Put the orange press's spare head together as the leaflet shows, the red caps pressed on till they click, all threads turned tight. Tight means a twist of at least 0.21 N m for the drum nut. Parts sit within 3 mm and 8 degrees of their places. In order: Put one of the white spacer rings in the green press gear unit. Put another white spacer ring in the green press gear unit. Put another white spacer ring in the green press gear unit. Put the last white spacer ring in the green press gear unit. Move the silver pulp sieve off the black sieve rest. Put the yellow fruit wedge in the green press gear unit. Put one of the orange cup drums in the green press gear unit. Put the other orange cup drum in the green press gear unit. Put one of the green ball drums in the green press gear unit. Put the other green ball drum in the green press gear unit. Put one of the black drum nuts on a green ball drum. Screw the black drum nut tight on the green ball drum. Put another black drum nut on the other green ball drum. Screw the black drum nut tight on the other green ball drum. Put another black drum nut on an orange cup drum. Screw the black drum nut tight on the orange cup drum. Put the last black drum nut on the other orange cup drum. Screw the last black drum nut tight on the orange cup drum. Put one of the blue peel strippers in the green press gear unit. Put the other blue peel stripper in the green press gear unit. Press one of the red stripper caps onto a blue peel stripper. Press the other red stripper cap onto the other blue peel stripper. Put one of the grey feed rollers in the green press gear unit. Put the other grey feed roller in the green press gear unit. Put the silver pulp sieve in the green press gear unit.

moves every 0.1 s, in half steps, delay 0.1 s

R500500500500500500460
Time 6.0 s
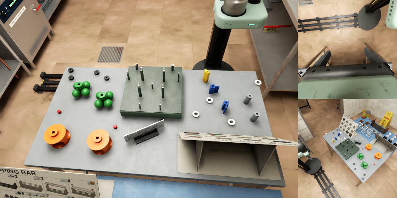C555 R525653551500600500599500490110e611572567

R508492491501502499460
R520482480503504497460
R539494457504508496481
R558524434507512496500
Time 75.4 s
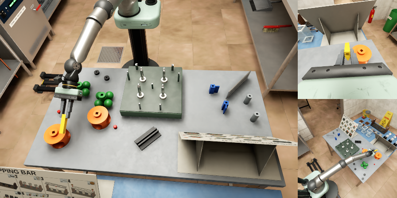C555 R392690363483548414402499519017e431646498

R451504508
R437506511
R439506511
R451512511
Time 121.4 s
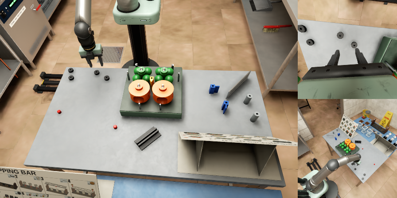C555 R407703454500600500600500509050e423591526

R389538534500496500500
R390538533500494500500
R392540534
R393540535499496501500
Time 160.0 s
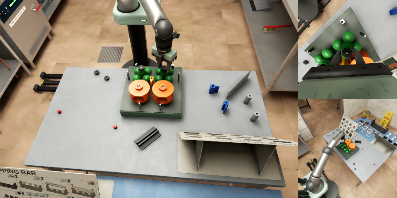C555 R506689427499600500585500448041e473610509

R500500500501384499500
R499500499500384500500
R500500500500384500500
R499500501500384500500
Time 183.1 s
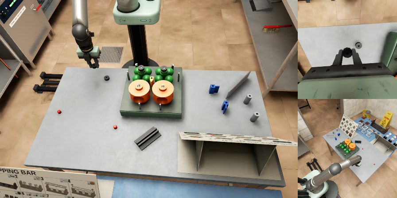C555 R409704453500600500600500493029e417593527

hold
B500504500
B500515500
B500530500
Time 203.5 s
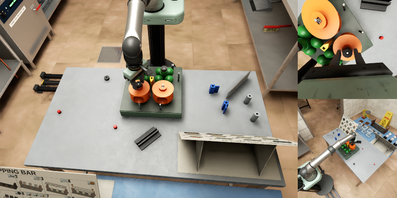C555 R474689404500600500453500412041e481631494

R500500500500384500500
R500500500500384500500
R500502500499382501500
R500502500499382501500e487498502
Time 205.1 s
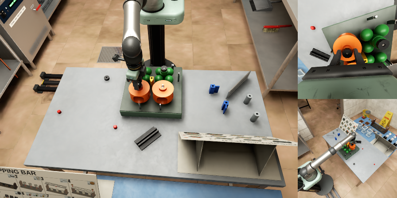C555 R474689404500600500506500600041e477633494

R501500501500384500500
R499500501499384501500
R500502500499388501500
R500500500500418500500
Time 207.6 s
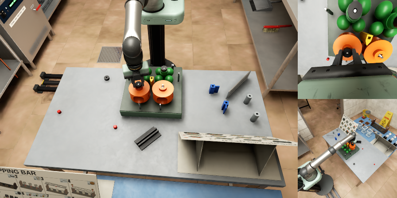C555 R474689404500600499600500494030e479632494

R499500501500606500500e497500500
R500500503500608500500
R500500503500606500500
R500500503501606499500
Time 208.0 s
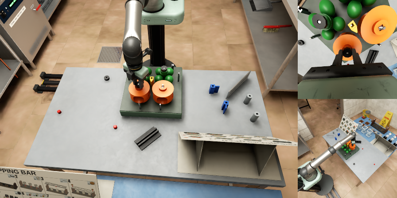C555 R474689404500600500571500430029e479632494

R501500501501608499500
R501500501500608500500
R500500500500604500500
R499500501500582500500
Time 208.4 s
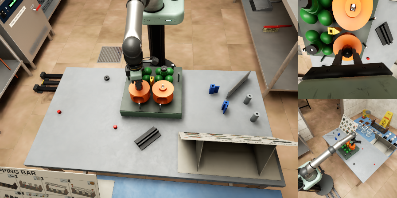C555 R474689404500600500500500400032e480632494

R500500500500552500500
R500500500500526500500
hold
hold
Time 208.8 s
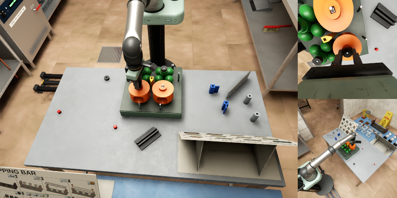C555 R474689404500600500467500405030e481632494

R500500500500542500500
R500500500500578500500
R500500500500556500500
R500500500500524500500
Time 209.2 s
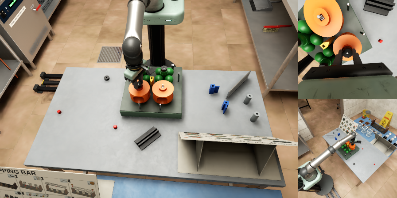C555 R474689404500600500437500422030e481632494

R499500501
hold
hold
R499500501500504500520
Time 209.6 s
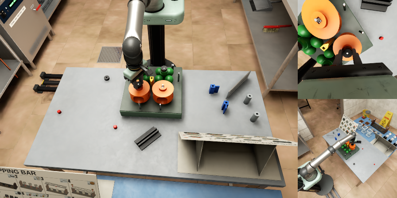C555 R474689404500600500435500424030e481632494

hold
hold
hold
hold
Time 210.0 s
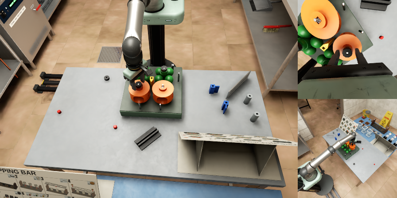C555 R474689404500600500434500425050e481631494

hold
R496472504500498500500
R489450511500492500500
R466462529500468500500
R445496545500440500500e445414542
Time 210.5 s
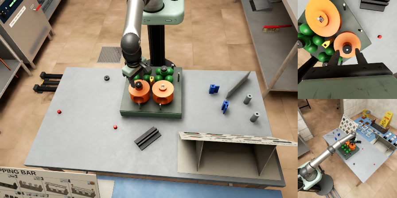C555 R473684405500600500436500423050e480628495

R433520555500426500500
R429538559500422500500
R427548560500424500500
R426552562500424500500
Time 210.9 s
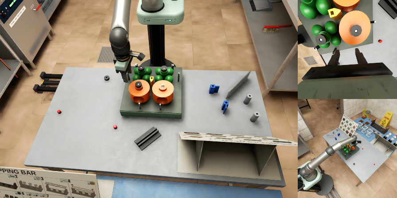C555 R459687416500600500483500402050e468612505

R426556562500422500500
R427560560500422500500
R427562560500424500500e430504535
R427564563500424500500
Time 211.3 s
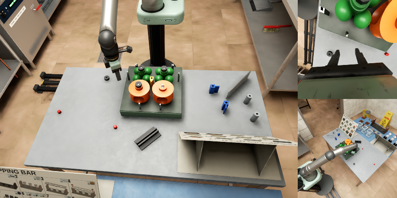C555 R443700430500600499541499409050e455607514

R427564560501424501500
R431560556501426501500
R444548546501440499500
R458536535500456500500
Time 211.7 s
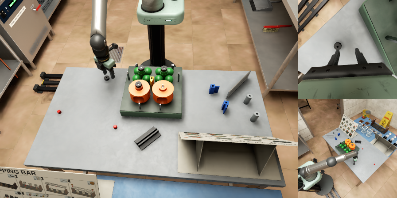C555 R426715445500600500587500451050e438611523

R479518519500476500500
R493508507
hold
hold
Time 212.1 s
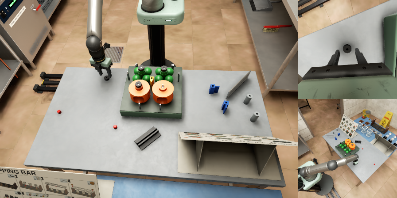C555 R421719449500600500594500465050e435612524

hold
R499512501
R497524503
R497530503
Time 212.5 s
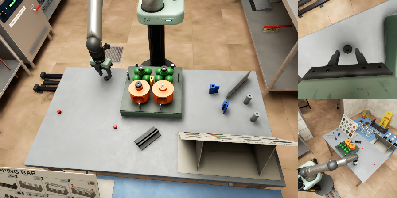C555 R421721449500600500593500464050e435612524

R500526500e493516496
R500518500e493512499
R500510500500500500471e497506500
hold
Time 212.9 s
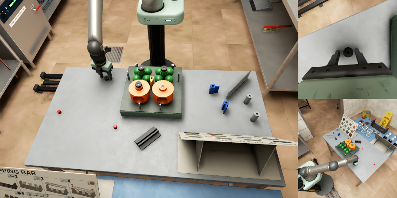C555 R421725449500600500593500464050e434616523

hold
R500500500
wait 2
R506472494500494500500
R515440487500484500500
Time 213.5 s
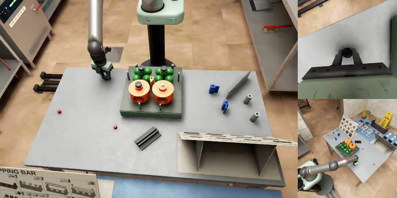C555 R421725449500600500594500465031e434616523

R536418471499462501500
R556408457500440500500
R564402448501432501500
R566402447500430500500e525490485
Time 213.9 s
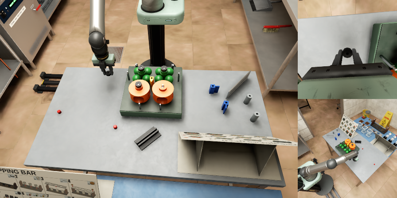C555 R432704440500600500600500505031e440609523

R566402447500430500500e525496483
R562406451500434500500
R553424460500446500500
R539444468500460500500
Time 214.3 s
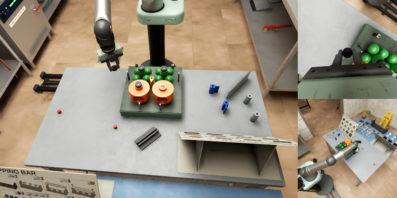C555 R446683429500600499586500552031e446608518

R520470483500478500500
hold
hold
hold
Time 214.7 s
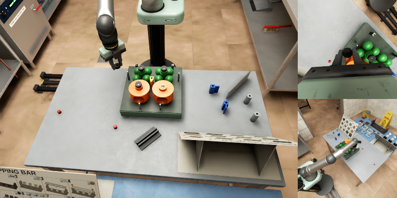C555 R448680427500600500580500560031e448608517

hold
hold
R499500499
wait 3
B500504500
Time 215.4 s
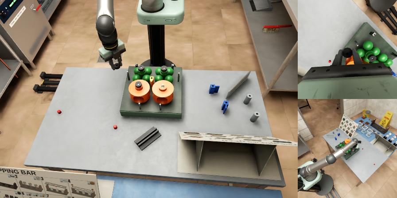C555 R448680427500600499580500560031e448608517

B500516500
B500532500
B500545500
R503500500 B500550500
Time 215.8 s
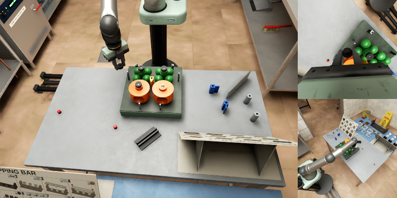C555 R457680426500600499580500560031e460608516

B500547500
B500537500
B500521500
hold
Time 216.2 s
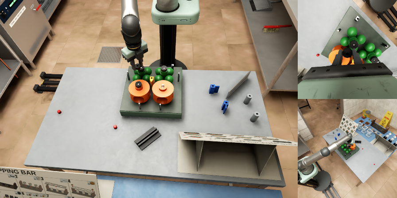C555 R476680424500600500580501560031e477608514

hold
hold
hold
hold
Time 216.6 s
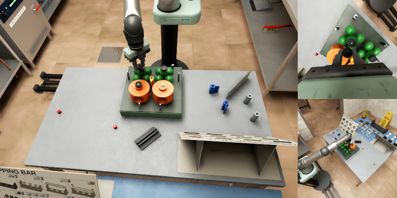C555 R476680424500600499580500560031e476608514

hold
R514500488500484500500
R531500474500468500500
R549502461500452500500
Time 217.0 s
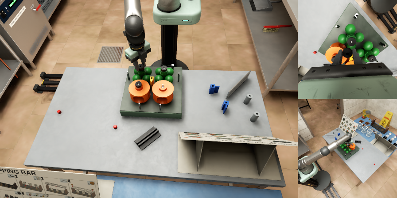C555 R479680421500600500573500569031e478610511

R559500454500438500500
R564500448499432501500
R566502447499430501500
R564500448501432501500
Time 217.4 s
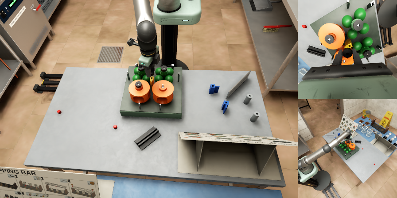C555 R491680412500600500537500593031e485617504

R560502450501436501500
R543516464499452501500
R524526481499472501500
R508518491
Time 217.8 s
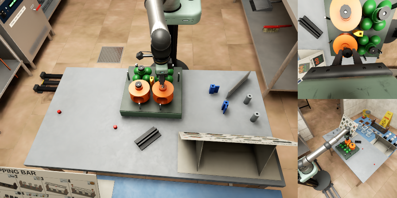C555 R502683402500600500494500600031e502631493

R506508494
R501502499500500500500
hold
hold
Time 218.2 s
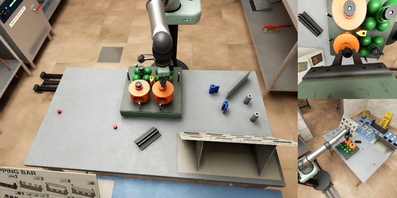C555 R503684402500600500493500600031e503632492

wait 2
R497502497499500499500
R496506493
R497506494
R500506497
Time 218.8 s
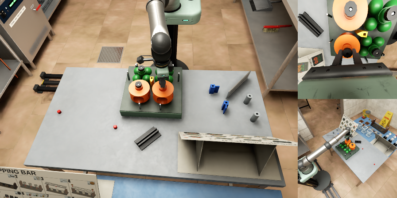C555 R502685401500600499493501600031e504633492

R500508500
R500514500
R500516500
R500514500
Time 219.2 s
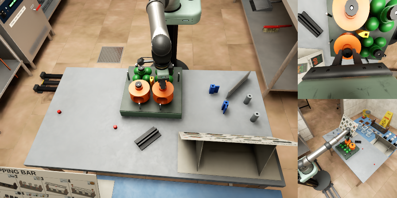C555 R503687401500600499493501600031e503634491

R500510500
hold
hold
R500502500500546500500
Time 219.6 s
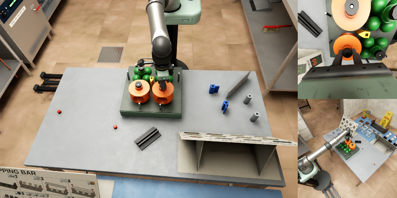C555 R503688401500600500493500600031e503635491

R500502500500594500500
R500502500500610500500
R500502500500608500500
R500502500500610500500e496500501
